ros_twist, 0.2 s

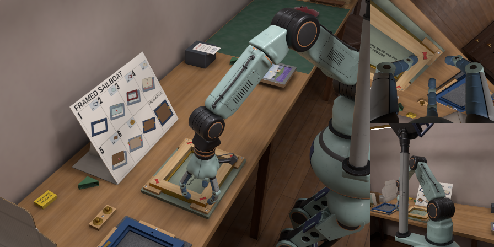R 294 495 80, 2 4 -100, -18 98 3, 63, tips 0 -42 147, 33 19 147, -33 19 147. Base. Camera -107 1350 1021, 38 -71 -59, -88 -47 0

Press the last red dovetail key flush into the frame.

twist: {linear: {x: 0.030, y: 0.049, z: 0.241}, angular: {x: 0.68, y: -0.35, z: -0.48}}
gripper: {position: 0.081}
thumb: {thumb_x: 0.000, thumb_y: 0.009, thumb_z: -0.004}
index: {index_x: 0.000, index_y: 0.000, index_z: 0.000}
middle: {middle_x: 0.000, middle_y: 0.000, middle_z: 0.000}
cmd_vel: {linear: {x: 0.000, y: 0.000}, angular: {z: 0.00}}
